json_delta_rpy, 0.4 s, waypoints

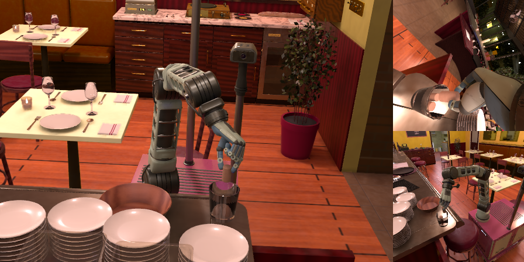R 841 188 141, 40 -11 -91, 26 97 0, 10, tips 13 22 104, 13 52 106, 6 38 53, -8 36 47, -18 35 43. Camera 1967 168 727, -92 -6 -40, -8 100 5

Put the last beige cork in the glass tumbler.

{"arm": {"position": {"x": 0.4, "y": -3.1, "z": -11.9}, "rotation": {"roll": 0.2, "pitch": -0.2, "yaw": 0.2}, "grip": 0.00, "thumb": {"thumb_x": 1.0, "thumb_y": 12.3, "thumb_z": -2.9}, "index": {"index_x": 2.3, "index_y": -12.0, "index_z": -4.4}, "middle": {"middle_x": 0.0, "middle_y": -0.5, "middle_z": 0.6}, "ring": {"ring_x": -0.1, "ring_y": -0.3, "ring_z": 0.2}, "little": {"little_x": 0.3, "little_y": 0.0, "little_z": -0.1}}}
